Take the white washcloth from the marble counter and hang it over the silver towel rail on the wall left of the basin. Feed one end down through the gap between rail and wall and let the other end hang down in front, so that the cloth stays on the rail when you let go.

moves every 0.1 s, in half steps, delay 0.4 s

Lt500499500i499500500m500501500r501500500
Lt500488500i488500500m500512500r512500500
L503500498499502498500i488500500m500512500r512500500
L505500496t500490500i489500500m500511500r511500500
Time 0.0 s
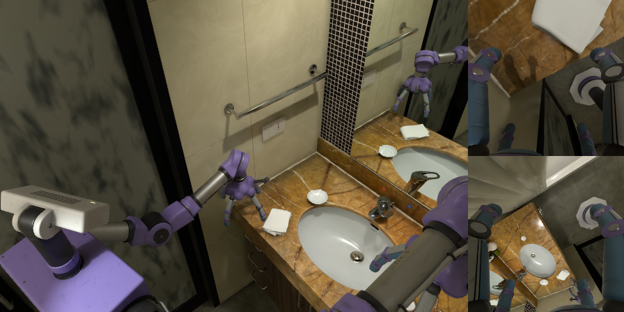C540 R578683346500600500423500564195t500390679i609500679m500609679r391500679 L480811520500600500577500436196t500610679i610500679m500390679r390500679

L505500496499502498500t500494500i489500500m500511500r511500500
L506500495499504498500t500495500i489500500m500511500r511500500
L508500494498504497500t500495500i489500500m500511500r511500500
L508500494498504497500t500494500i489500500m500511500r511500500
L509500496498506497500t500492500i489500500m500511500r511500500
L511500495496506495500t500492500i489500500m500511500r511500500
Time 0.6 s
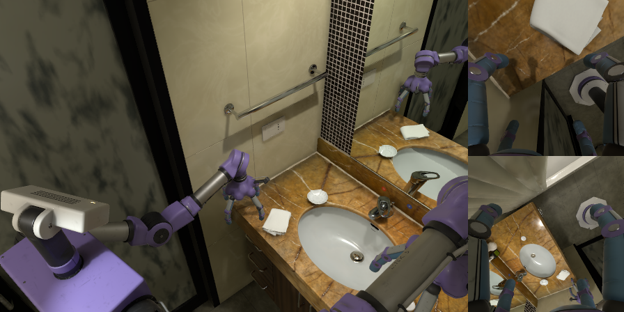C540 R578683346500600500423500564195t500390679i609500679m500609679r391500679 L481811519501600499576499435172t500596679i595500679m500405679r405500679

L512500493496506495500t500491500i489500500m500511500r511500500
L511500492496508495500t500491500i488500500m500512500r512500500
L515500489496508495500t500491500i488500500m500512500r512500500
L515500489495508494500t500491500i488500500m500512500r512500500
L516498488495508494500t500491500i488500500m500512500r512500500
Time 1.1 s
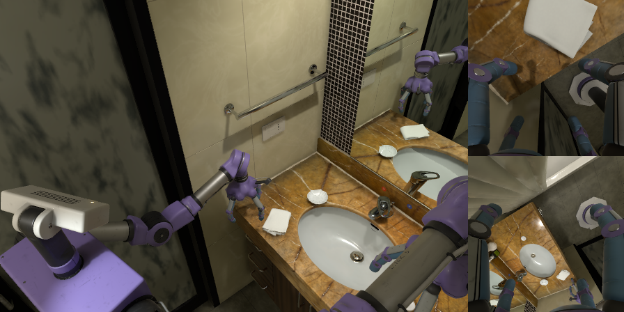C540 R578683346500600500423500564195t500390679i609500679m500609679r391500679 L483811518504600497573495432144t500586679i578500679m500422679r422500679

L516500491495510494500t500489500i488500500m500512500r512500500
L517500490495510494500t500488500i488500500m500512500r512500500
L515500489495510494500t500488500i494500500m500506500r506500500
L516500488495508494500t500487500i494500500m500506500r506500500
L516500488495508494500t500487500i496500500m500504500r504500500
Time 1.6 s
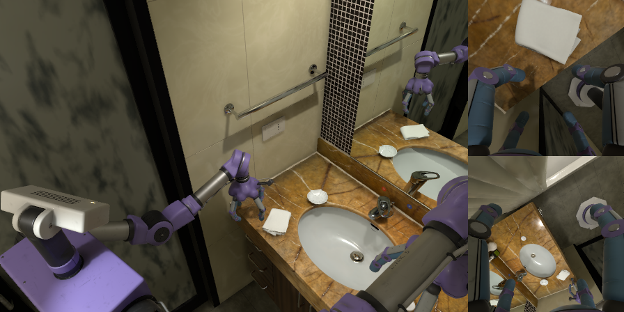C540 R578683346500600500423500564195t500390679i609500679m500609679r391500679 L487811515508599493567489427113t500572679i561500679m500439679r439500679

L516500488495510494500t500497499i493500499m500507499r507500499
L516500488495510494500t500490496i481500494m500519494r519500494
L519500489497508492500t500495498i494500498m500506498r506500498
L519500489497508492500t500488497i489500496m500511496r511500496
L518500487497510492500t500503501i507500502m500493502r493500502
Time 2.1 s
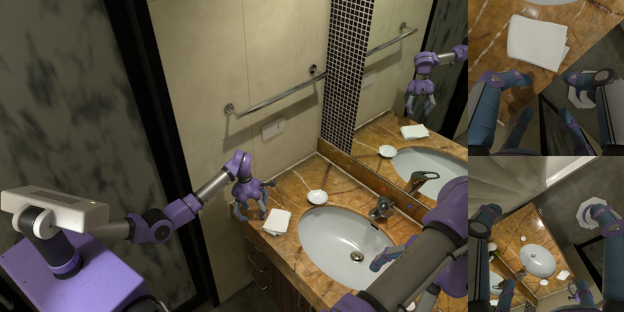C540 R578683346500600500423500564195t500390679i609500679m500609679r391500679 L492811512513598488560483422081t500552679i549500679m500451679r451500679

L519500489497510492500t500503502i510500503m500490503r490500503
L519502489496508491500
L519500489496508491500i506500502m500494502r494500502
L519500489497508492500
L519500489497508492500
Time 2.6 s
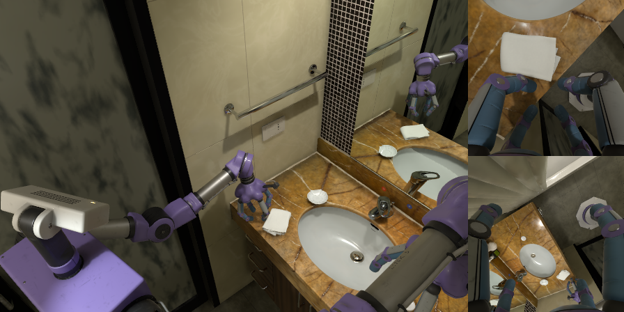C540 R578683346500600500423500564195t500390679i609500679m500609679r391500679 L496810509518597483552477418058t500542676i536500675m500464675r464500675

L520500490498508491500
L518498491500506493500
L520498490500506493500
L518500491500504493500
L515502494501504494500
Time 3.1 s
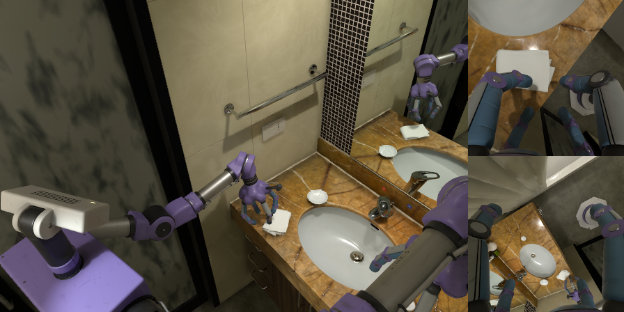C540 R578683346500600500423500564195t500390679i609500679m500609679r391500679 L502811505523595479543471415074t500547678i547500679m500453679r453500679

L514506495501502494500
L512506496502502496500
L509508496
L508506497500500497500
L506506498500500497500
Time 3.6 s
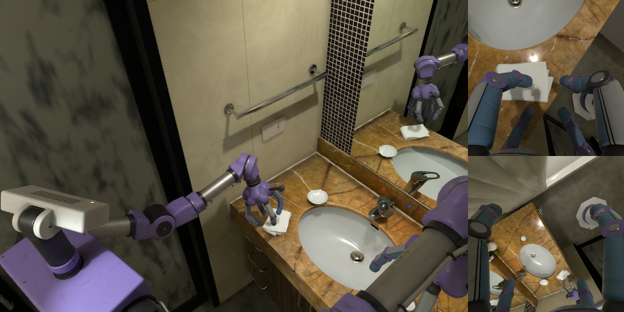C540 R578683346500600500423500564195t500390679i609500679m500609679r391500679 L507810503527594477537468413074t500547678i547500679m500453679r453500679

L504504499
L503502498502500499500
L502502499
hold
hold
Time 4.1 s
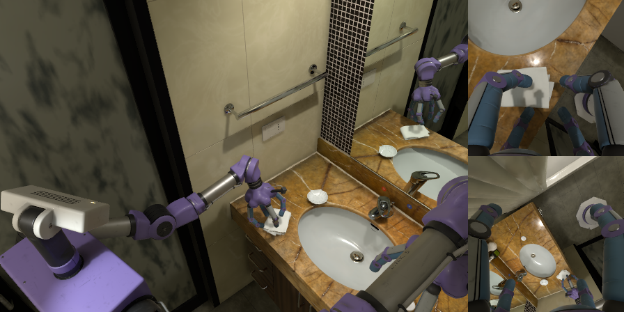C540 R578683346500600500423500564195t500390679i609500679m500609679r391500679 L509812502530593478535468412074t500547678i547500679m500453679r453500679

L500502500i499500500m500501500r501500500
L503512498501502504500t500496500i495500500m500505500r505500500
L507526492502502506500
L512538489506502508500t500496500i495500500m500505500r505500500
L511546487506502508500t500496501i495500500m500505500r505500500
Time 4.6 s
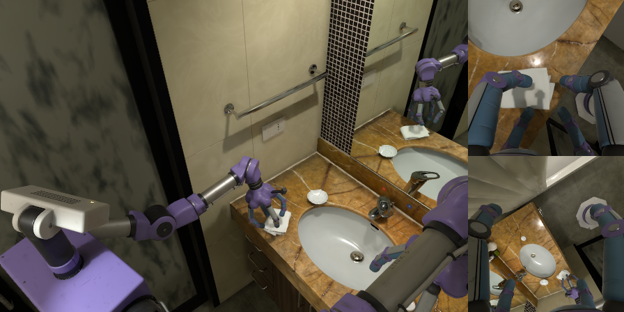C540 R578683346500600500423500564195t500390679i609500679m500609679r391500679 L510813502530593479535468412074t500547678i547500679m500453679r453500679

L510542490508500507500t500496501i495500500m500505500r505500500
L507538492508500504500t500495500i495500500m500505500r505500500
L504524495t500494500i495500500m500505500r505500500
L503510498t500494500i495500500m500505500r505500500
L502506499t500495500i495500500m500503501r505500500
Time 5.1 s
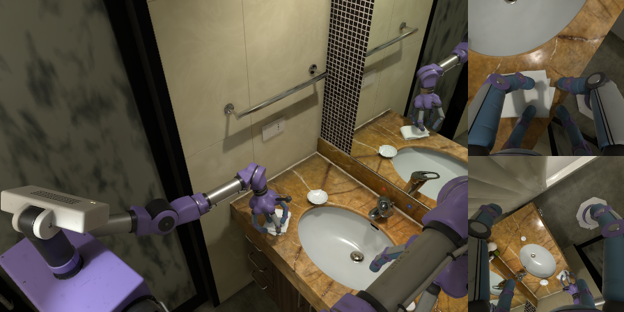C540 R578683346500600500423500564195t500390679i609500679m500609679r391500679 L512822500524595481535473410062t500541679i540500679m500460679r460500679

Lt500494500i494500500m500503501r506500500
L500506500t500494500i494500500m500503501r506500500
Lt500494500i494500500m499503501r506500500
Lt500494500i494500500m499502502r506500500
L499506498t500494499i494500499m500502501r506500499
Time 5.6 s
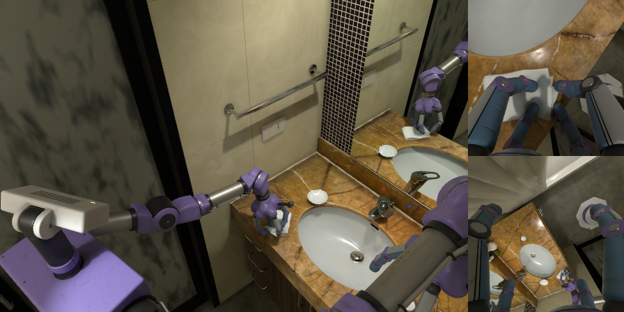C540 R578683346500600500423500564195t500390679i609500679m500609679r391500679 L513825499522596484536477409044t500533679i533500679m500469678r467500679

Lt500494500i494500500m500503501r506500500
Lt500495500i494500500m500503501r506500500
Lt500495500i494500500m499503501r505500500
L499506498t500494500i493500499m499503501r506500499
Lt500495500i493500499m499503501r506500499
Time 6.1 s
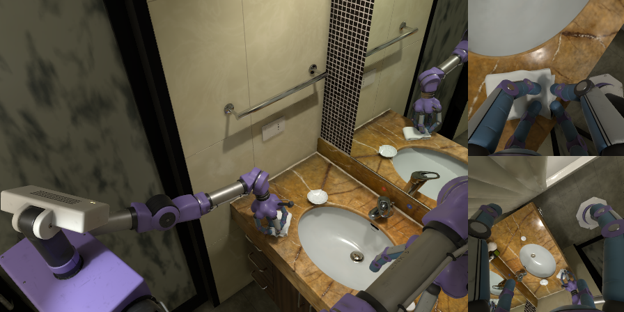C540 R578683346500600500423500564195t500390679i609500679m500609679r391500679 L513826500523596484536477409028t500523679i525500679m500476678r476500679

L499506498t500495500i493499499m499503501r506500500
Lt500494500i493499499m500504501r506500500
Lt500494499i492499498m500502500r507500499
L499508498t500493499i491499498m500499500r509499498
Lt500497498i496499498r507499498
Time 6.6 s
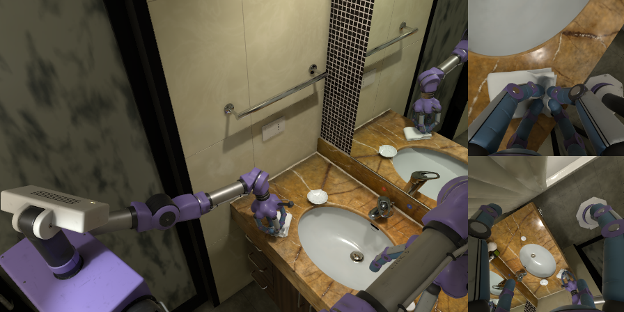C540 R578683346500600500423500564195t500390679i609500679m500609679r391500679 L513826500523596484536477409015t500516679i518501680m500482678r482500679

Lt500487493i482499490m500515493r517499490
Lt500478486i468500479m500528484r530500479
Lt500471481i459500470m500537475r539500470
Lr538499471
L499502498i461500471r537498472
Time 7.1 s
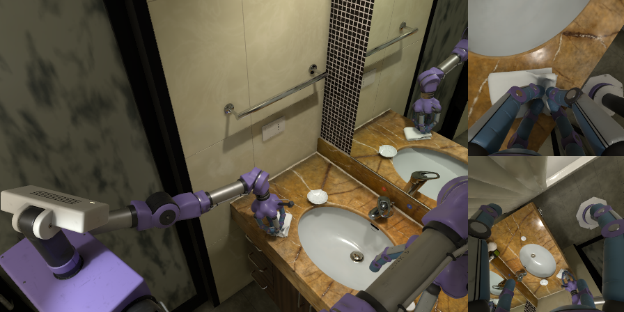C540 R578683346500600500423500564195t500390679i609500679m500609679r391500679 L513826500523596484536477409012t500513681i517500681m500482679r485500681

L498494501
L500482503
L499470506499498498500
L502456509498498497500
L503446510496500495500
L505440511496500495500
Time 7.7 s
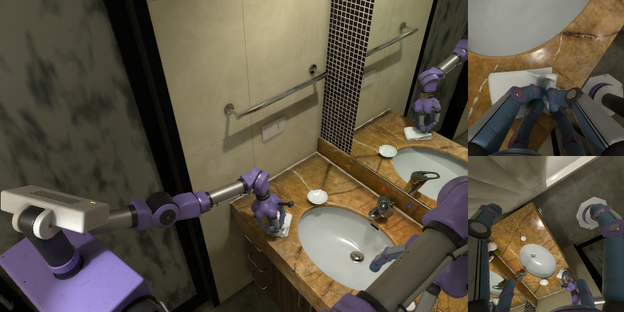C540 R578683346500600500423500564195t500390679i609500679m500609679r391500679 L513826500523596484536477410006t500511680i515500680m501486677r488502679

L504442509499500496500
L503452508499500496500
L502466506
L501482504
hold
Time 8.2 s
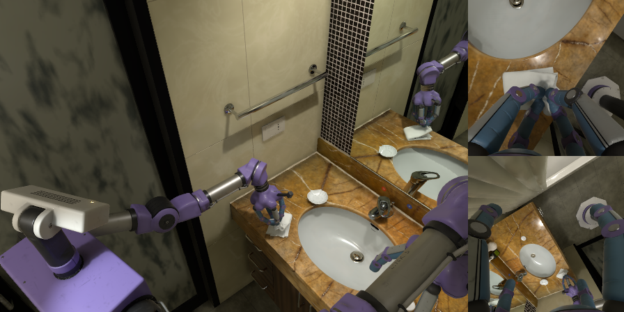C540 R578683346500600500423500564195t500390679i609500679m500609679r391500679 L514814502526595483536474410006t500511680i515500680m501486677r488502679

hold
hold
hold
hold
hold
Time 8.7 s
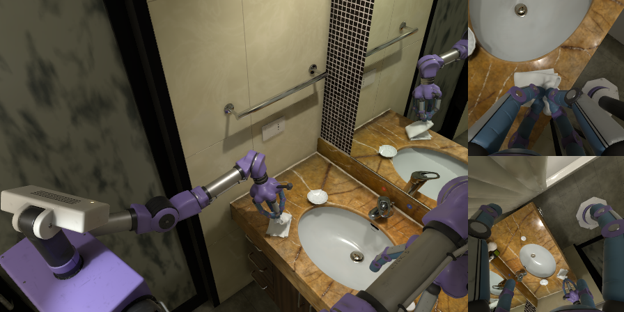C540 R578683346500600500423500564195t500390679i609500679m500609679r391500679 L514806504528594482535473410006t500511680i515500680m501486677r488502679

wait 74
L501484502500498500500
L504466505500494503500
L509446508501490504500
L510434510499488506500
L509420513499484506500
L508412514502482506500
L509404513502482506500
L509400513501482504500
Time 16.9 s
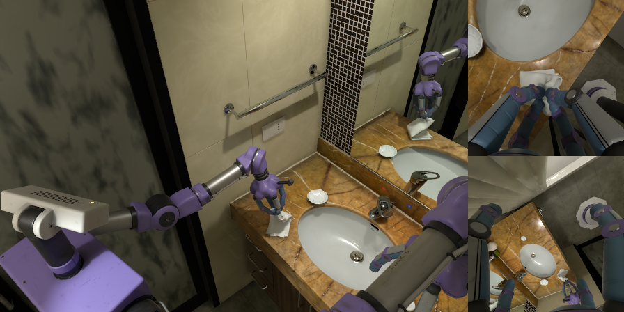C540 R578683346500600500423500564195t500390679i609500679m500609679r391500679 L515800505527595484539474412006t500511680i515500680m502486677r488502679

L506396515502480503500
L503394515502478503500
L502390516504478502500
L500390517504478502500
L497388517506478501500
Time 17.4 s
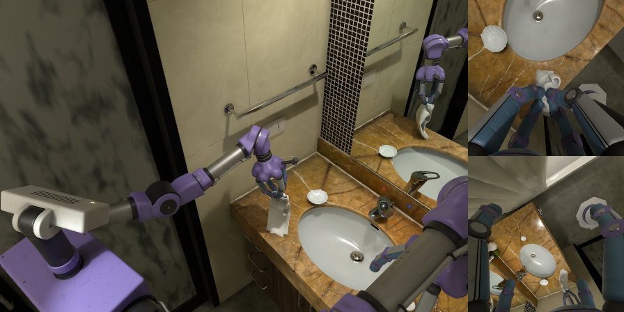C540 R578683346500600500423500564195t500390679i609500679m500609679r391500679 L517776509525596488554476419005t500511680i515500680m502486677r488502679

L495388516507478500500
L492388516509478498500
L492390516509478498500
L492390516510480497500
L490390517514480495500
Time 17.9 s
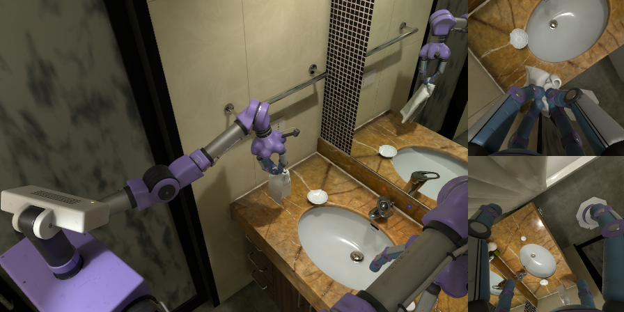C540 R578683346500600500423500564195t500390679i609500679m500609679r391500679 L518747513525597497570480431005t500511680i515500680m503486677r490502678

L489390515515482494500
L488390514516484495500
L486390515519484496500
L486390518521486495500
L486390518524490492500
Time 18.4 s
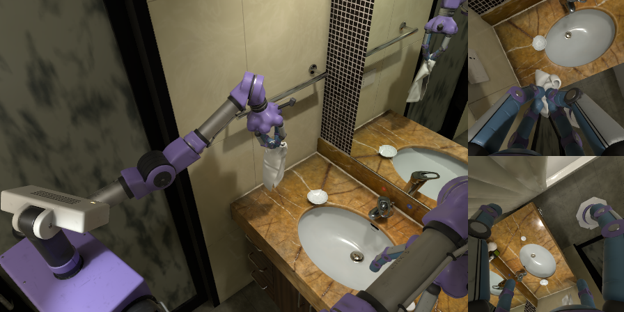C540 R578683346500600500423500564195t500390679i609500679m500609679r391500679 L515718518527596511581484444005t500511680i515500680m503486677r490501679

L484390519526492491500
L485394521527494493500
L483394525528494494500
L482394526531496495500
L483396527532498494500
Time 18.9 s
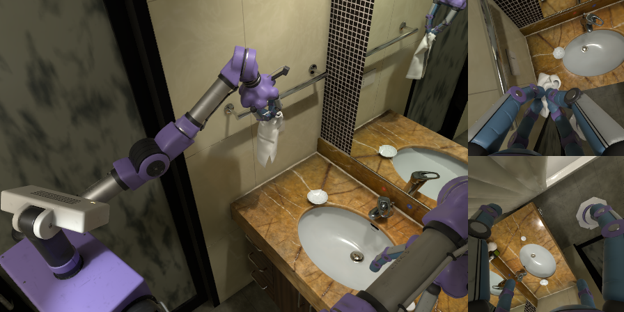C540 R578683346500600500423500564195t500390679i609500679m500609679r391500679 L512688523529590531587488453005t500510679i515500680m503486677r490501678

L485400533536500496500
L484406539538500497500
L483418545538498502500
L484430549540496503500r534499474
L486446552539494506500
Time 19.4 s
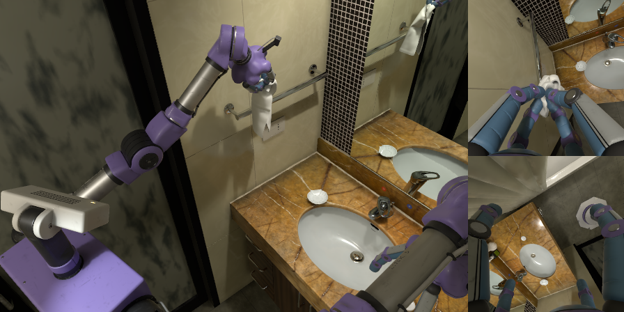C540 R578683346500600500423500564195t500390679i609500679m500609679r391500679 L507660530533577554589495454005t500510679i515500680m503486678r490501678

L486458552536494508500
L488472548532496509500
L492484543526496508500
L498494534519496506500
L498496521514498505500
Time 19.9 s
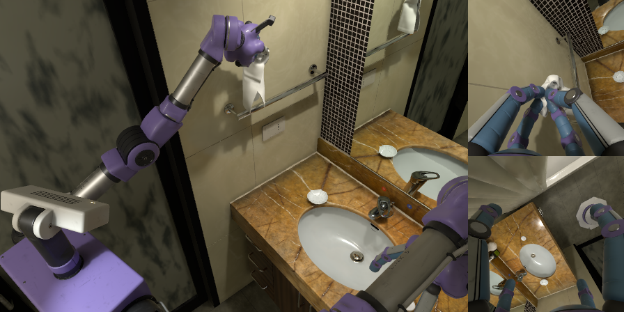C540 R578683346500600500423500564195t500390679i609500679m500609679r391500679 L503639543530556578589512457005t500510679i515500681m503486678r490501678

L500498510
hold
hold
hold
hold
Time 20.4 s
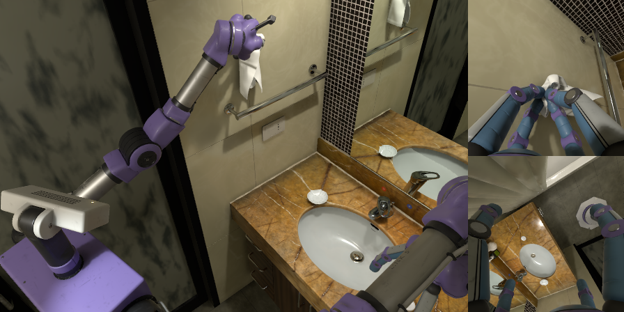C540 R578683346500600500423500564195t500390679i609500679m500609679r391500679 L500634553524541588589527464005t500510679i515500681m503486678r490501678

hold
hold
hold
hold
hold
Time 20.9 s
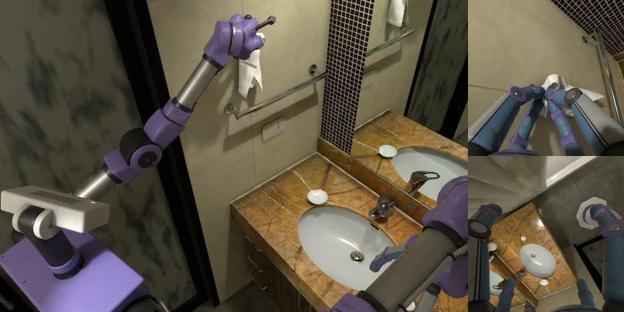C540 R578683346500600500423500564195t500390679i609500679m500609679r391500679 L500634554524540589589527464005t500510679i515500681m503486678r490501678

hold
hold
hold
L498502501500498500500
L496514505500496500500
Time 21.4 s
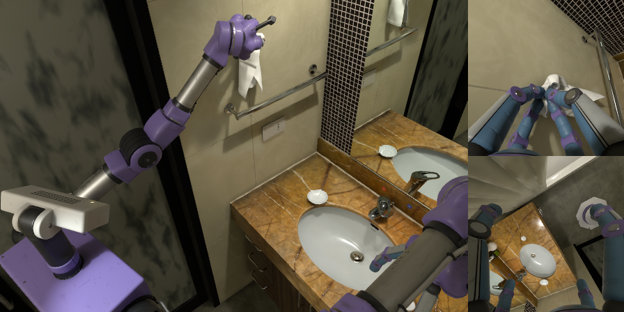C540 R578683346500600500423500564195t500390679i609500679m500609679r391500679 L500634554524540589589527464005t500510679i515500681m503486678r490501678

L494528509497494502500
L494544512494492505500
L492552513492492503500
L497562510490492503500
L500564507490492503500
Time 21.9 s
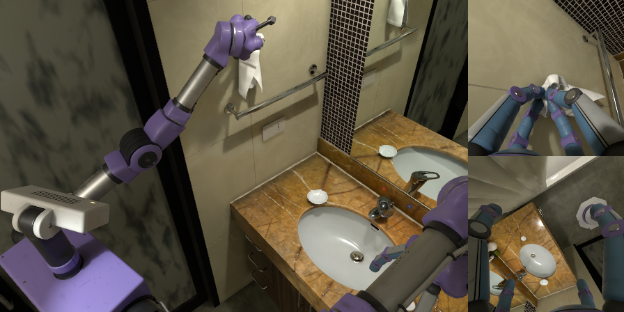C540 R578683346500600500423500564195t500390679i609500679m500609679r391500679 L500635554523540589590527465005t500510679i515500681m503486678r490501678

L501564502488492504500
L503566500487494502500
L504568499486494501500
L505568496482494499500
L506566491480496497500
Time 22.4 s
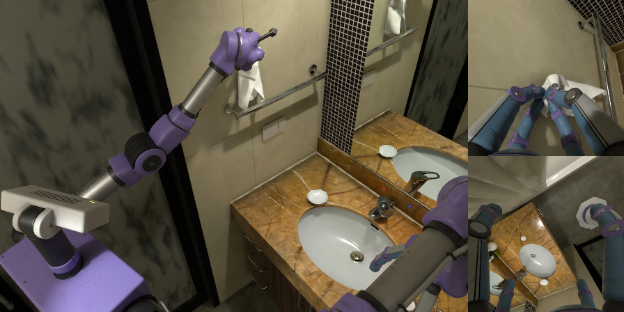C540 R578683346500600500423500564195t500390679i609500679m500609679r391500679 L499649557515547587591527469005t500510679i515499681m503486678r490501678

L508568487479498495500
L516568478478498494500
L522560469477498492500
L526552458476500491500
L528548454475500489500
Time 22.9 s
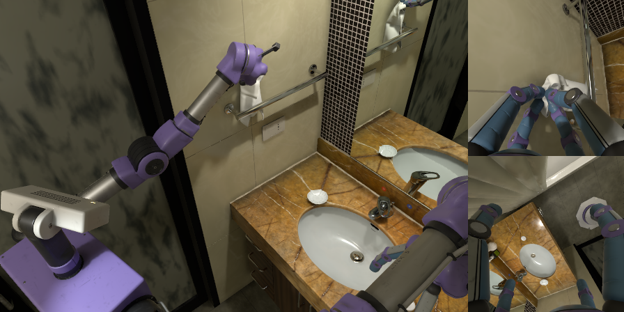C540 R578683346500600500423500564195t500390679i609500679m500609679r391500679 L500667556512559580593522470005t500510679i515500680m503486678r490501678

L530546453475500489500
L528548454475500489500
L526554461475498489500
L524560468475496489500
L518562477477494492500
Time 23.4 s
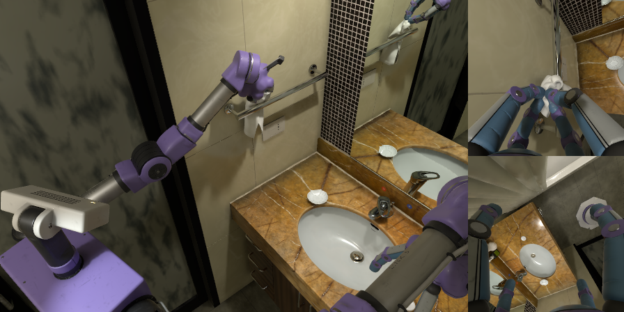C540 R578683346500600500423500564195t500390679i609500679m500609679r391500679 L506683547516573566594508467005t500510679i515500680m503486678r490501678

L511566485481492494500
L505568496486490498500
L502564503492488499500
L499548506496490501500
L496534505497494500500
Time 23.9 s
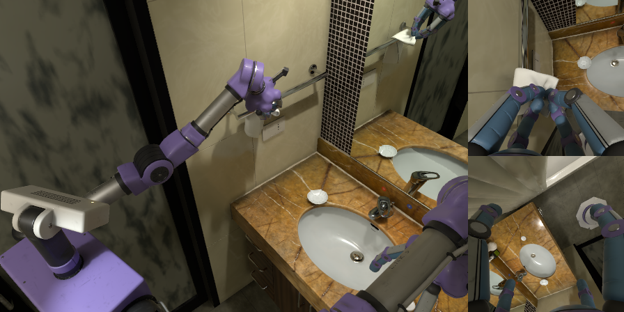C540 R578683346500600500423500564195t500390679i609500679m500609679r391500679 L513698536522584549595493470005t500510679i515500680m503486678r490501678

L498518504498496501500
hold
L500498500500500500500
hold
hold
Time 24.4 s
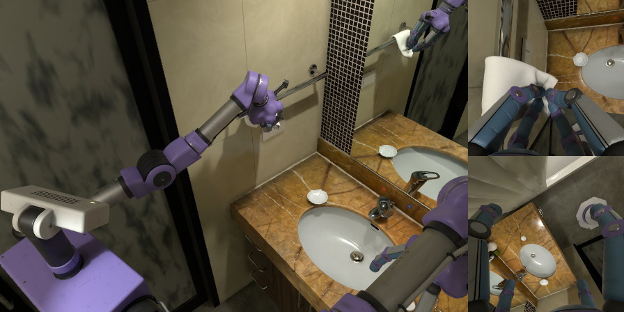C540 R578683346500600500423500564195t500390679i609500679m500609679r391500679 L513712536519587545597490479005t500510679i515500680m503486678r490501678

hold
hold
hold
hold
hold
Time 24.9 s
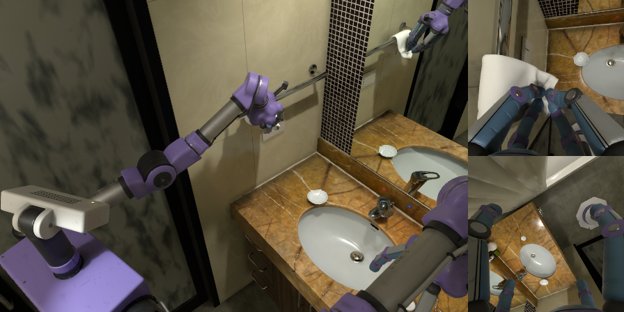C540 R578683346500600500423500564195t500390679i609500679m500609679r391500679 L513714537518588544597490480005t500510679i515500680m503486678r490501678

hold
hold
hold
hold
hold
hold
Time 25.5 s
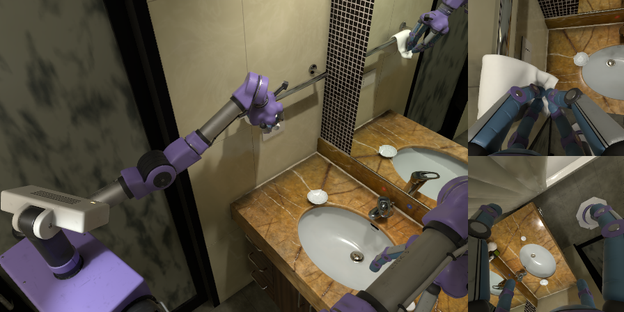C540 R578683346500600500423500564195t500390679i609500679m500609679r391500679 L513713537518588544597490480005t500510679i515500680m503486678r490501678

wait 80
Lt500478484i464500474m497530479r530499477
Lt500500496i485500487m497511490r509499490
Lt500519499i513500497m497485499r479499501
Lt500528502i525499499m497474502r473498501
Lt500524501i527499500m497471503r471498502
Lt500515500i518500502m499482503r481499501
Lt500505499i506500501m500494501r492500501
Lr498500501
